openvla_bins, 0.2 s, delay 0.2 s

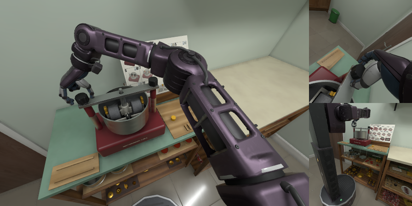R -255 -17 415, 0 69 72, -92 28 -27, 52, tips 13 7 104, 20 72 105, 5 72 105, -8 34 55, -18 33 50. Base. Head -8 46. Camera 1395, 0 -69 -72

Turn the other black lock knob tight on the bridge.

128 128 128 128 128 128 135 128 132 128 128 124 128 128 124 128 128 128 128 128 128 128 128 128 128 128 128
